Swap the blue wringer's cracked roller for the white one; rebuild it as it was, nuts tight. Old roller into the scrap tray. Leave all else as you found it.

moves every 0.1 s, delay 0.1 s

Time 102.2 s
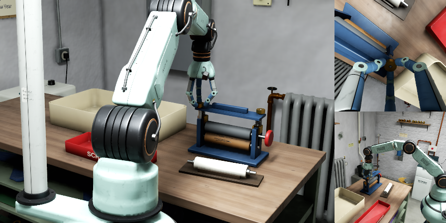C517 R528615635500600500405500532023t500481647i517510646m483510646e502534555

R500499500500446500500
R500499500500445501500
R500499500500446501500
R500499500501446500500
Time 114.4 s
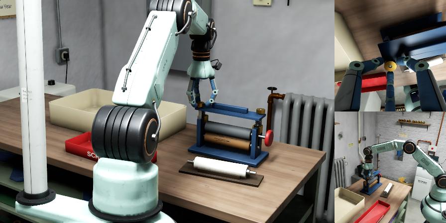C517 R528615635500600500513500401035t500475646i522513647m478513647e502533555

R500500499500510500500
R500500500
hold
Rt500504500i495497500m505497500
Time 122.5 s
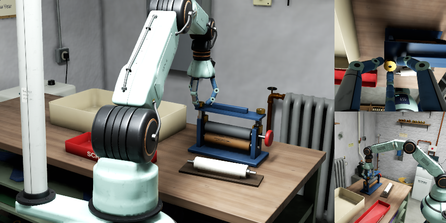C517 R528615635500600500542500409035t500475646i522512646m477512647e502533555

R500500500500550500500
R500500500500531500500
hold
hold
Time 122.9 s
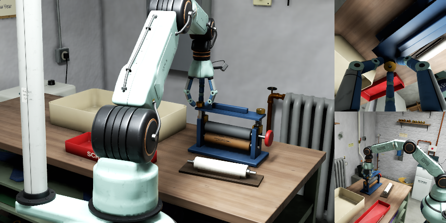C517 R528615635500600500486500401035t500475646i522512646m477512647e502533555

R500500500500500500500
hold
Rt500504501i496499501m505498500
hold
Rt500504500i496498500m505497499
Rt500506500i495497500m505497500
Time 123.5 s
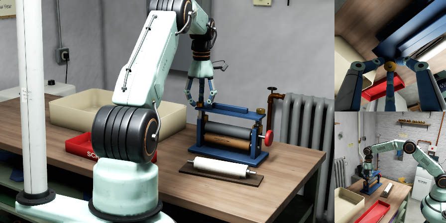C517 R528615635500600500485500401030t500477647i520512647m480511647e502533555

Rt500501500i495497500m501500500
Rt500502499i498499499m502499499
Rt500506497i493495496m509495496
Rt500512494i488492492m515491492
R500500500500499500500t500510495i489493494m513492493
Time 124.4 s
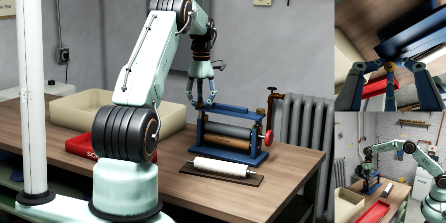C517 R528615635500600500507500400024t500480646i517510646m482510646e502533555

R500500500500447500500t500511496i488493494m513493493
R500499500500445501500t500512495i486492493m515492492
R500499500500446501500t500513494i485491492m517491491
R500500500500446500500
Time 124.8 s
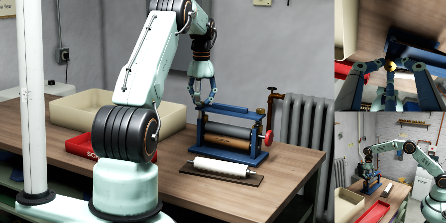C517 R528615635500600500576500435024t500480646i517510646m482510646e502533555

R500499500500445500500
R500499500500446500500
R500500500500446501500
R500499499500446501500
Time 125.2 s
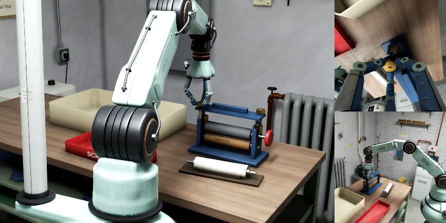C517 R528615635500600500597500523024t500480646i517510646m483510646e502533555

R501499500500446500500
R500499500500446500500
R500499500500446500500
R500499500500445500500
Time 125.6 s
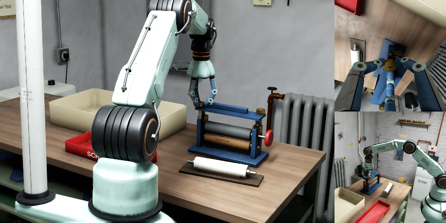C517 R528615635500600500558500582024t500480646i517510646m483510646e502533555

R500499500500447500500
R501500500500446501500
R501500500500446501500i484492491m515490491
R500499500500445500500
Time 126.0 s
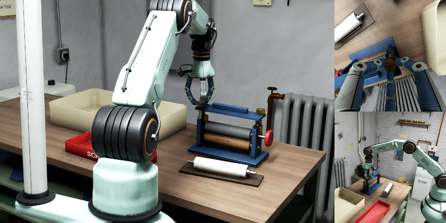C517 R528615635499600500479500598024t500480646i517510646m483510646e502533555

R500499500500446500500
R500500500500445500500
R500500500500446500500
R500499500500447500500
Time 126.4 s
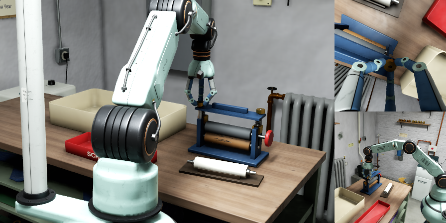C517 R528615635500600500409500542023t500480646i517510646m483510646e502533555

R500499500500446500500
R500499500500445500500
R500499500500445500500
R500499500500445500500
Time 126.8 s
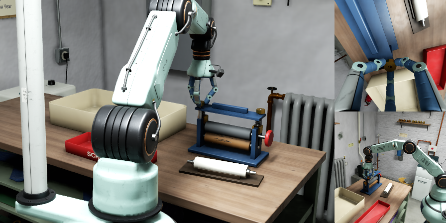C517 R528614635500600500404500472023t500480646i517510646m483510646e502533555

R500498500500446500500
R500498500500450500500
R500499500500469500500
R500500500500489500500
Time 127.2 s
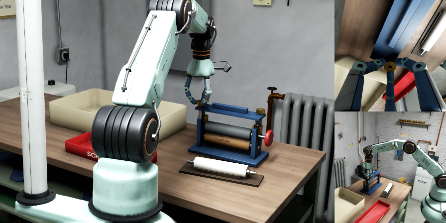C517 R528614635501600500452500412023t500480646i517510646m483510646e502533555

hold
hold
R500491500
R500481499500503500500
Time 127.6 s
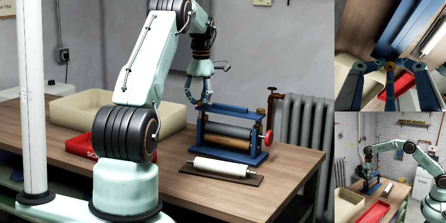C517 R528613635500600500454500411023t500480646i517510646m483510646e502533555

R498475497500516500500i484493492m515489492
R495474494500530500500
R490478488500535500500
R485484483500536500500
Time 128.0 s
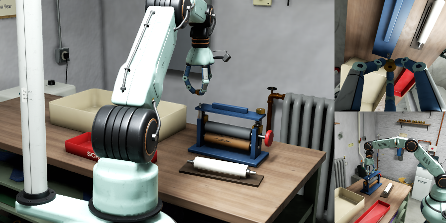C517 R527603633500600500429500429024t500480646i516510646m482510646e501529552

R482490480500538500500
R481497479500538500500
R482505480499537500500
R485513482499537500500
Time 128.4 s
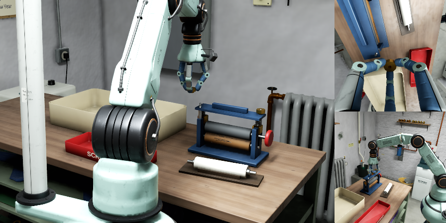C517 R519600624500600500402501479024t500480646i516510646m482509646e496520544

R489521487500537500500
R492526491500538500500
R496528495499537500500i485491492m517490491
R498529498500536500500
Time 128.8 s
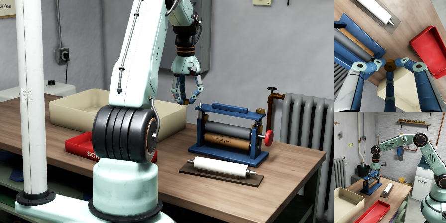C517 R514611619500600499409501541024t500480646i516510646m482510646e494517541

R499529499500537500500
R500528499500537500500
R500529500500537500500
R500530500500537500500
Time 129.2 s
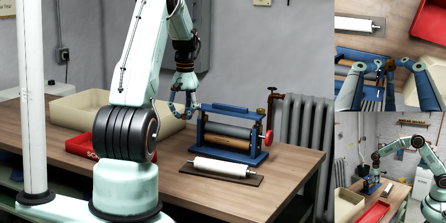C517 R514623619500600499440500580023t500480646i517510646m482510646e495520544

R500529500500537500500
R500529500500538500500
R500528500500537500500
R500529499500537500500
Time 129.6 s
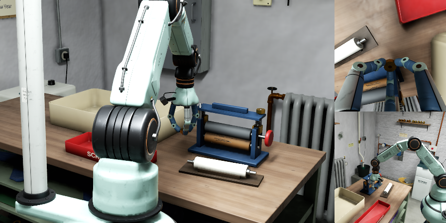C517 R514636619499600499493501600023t500480646i517510646m482510646e496525549

R500530499500537500500
R500529500501536499500
R500527500501525499500
R500525499500515500500
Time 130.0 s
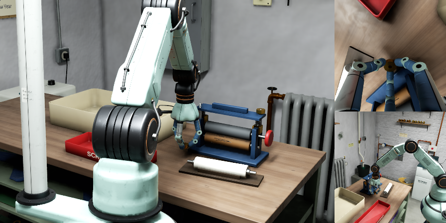C517 R514649619500600500544500590023t500480646i517510646m482510646e498530554

R500519500500507500500
R500512500
R500505500
hold
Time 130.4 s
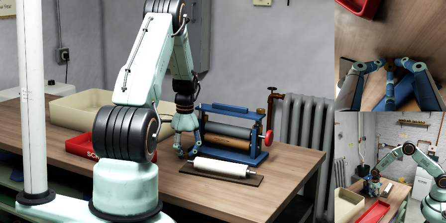C517 R514656619500600500553500585023t500480646i517510646m482510646e499535557

R500500500
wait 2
R500502500
R500504500
R500500500
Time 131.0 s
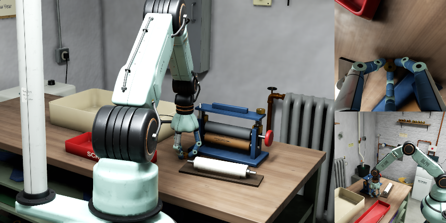C517 R514657619500600500552500585023t500480646i517510646m483510646e499535558

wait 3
R500500500
hold
Rt500510496i488494494m513491493
Rt500504499i495498498m505496498
Rt500499500i501500500m499500500
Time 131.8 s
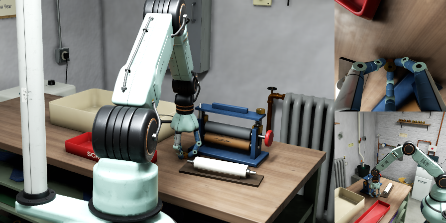C517 R514657619500600500552500585024t500480646i517510646m483510646e499535557

Rt500497500i502501500m497502500
Rt500495500i504502500m496502500
Rm497502500
Ri503502500m497502500
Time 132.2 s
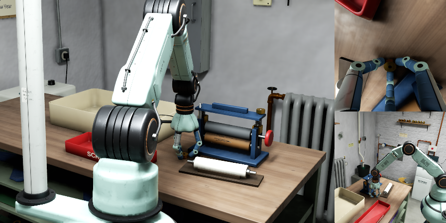C517 R514657619500600500552500585031t500476646i520511646m479512646e499535557

hold
R500499500t500499500i502501500
R500489500500501500500t500499500
R500477500500504500500
R500463500500517500500t500499500
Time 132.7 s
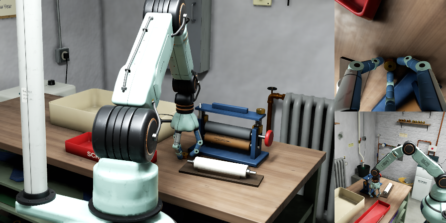C517 R514655619500600500553500585036t500474647i523513646m477513646e498534557

R500453500500532500500
R500447500500540500500
R500447500500541500500
R500447501499542500500
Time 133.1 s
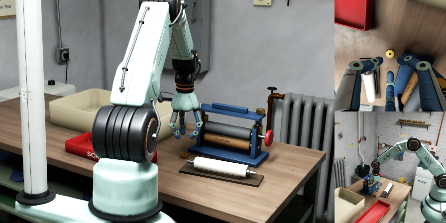C517 R514635619500600501583500556037t500473647i523513646m477513646e496524549

R501447501499542500500
R507447501500543500500
R515452500500542500500
R528462499499542500500
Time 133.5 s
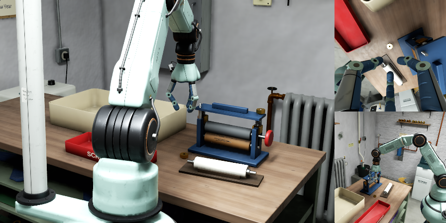C517 R515611619500600501600500495037t500473647i523513646m477513646e494517541

R541472500499542500500
R550485500500542500500
R553495499500541499500
R554499498500542499500
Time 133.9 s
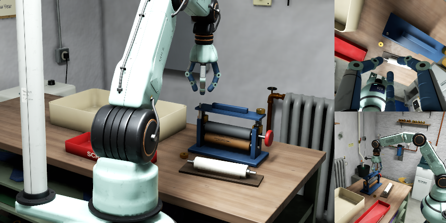C517 R532598619500600501577501436037t500473647i523513646m477513646e500518540

R554499499500542500500
R554499499500542500500
R554501498500542499500
R552506498499542499500
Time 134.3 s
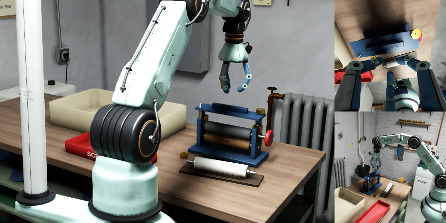C517 R555598618499600501524501403037t500473647i523513646m477513646e512526543

R548511499499540499500
R534518500500533499500
R518521500500524499500
R506514499500513499500
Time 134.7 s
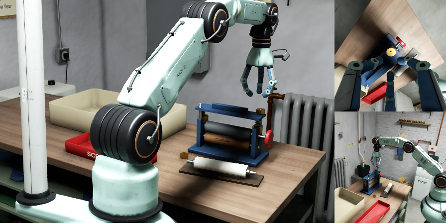C517 R576602617500600500465500406037t500473647i523513646m477513646e524538548

R501506500
hold
R500500500500500500500
R500501500
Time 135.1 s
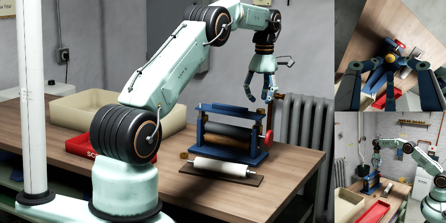C517 R577606617500600500454500411037t500473647i523513646m477513646e525540548

R500510500
R500520500
R500522500
R500518500
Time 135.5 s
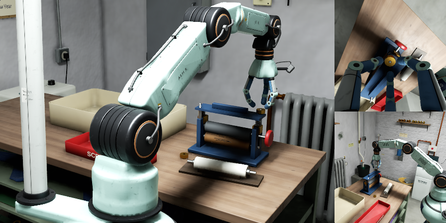C517 R577613617500600500454500411037t500473647i523513646m477513646e526541549

R500510500
hold
hold
Rt500505500i497498500m504498500
hold
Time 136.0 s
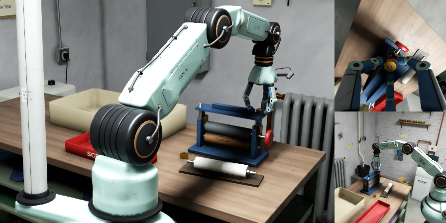C517 R577616617500600500454500411037t500473647i523513646m477513646e526541549

Rt500505500i497498500m504498500
Rt500505500i496498500m504498500
Rt500505500m504498500
Rt500500499i496498500m504497500
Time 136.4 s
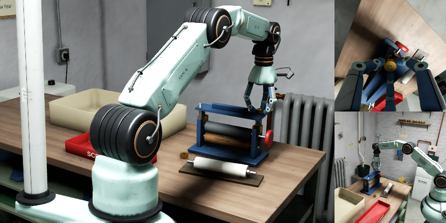C517 R577616617500600500454500411028t500478647i520511646m481511647e526541549

Rt500503499i499499500m502498499
Rt500508497i492496497m508495496
Rt500513495i487493493m514492492
Rt500515493i484491491m517490490
R500500500500499500500m516490491
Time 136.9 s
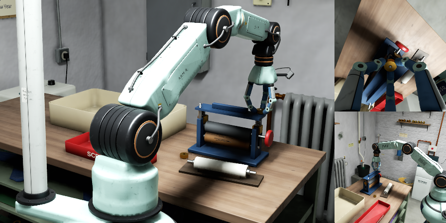C517 R577616617500600500454500411024t500480647i518510646m483510646e526541549

R500500500500492500500t500509496i490494495m511493495
R500500500500482500500
R500500500500468500500
R500500500500454501500
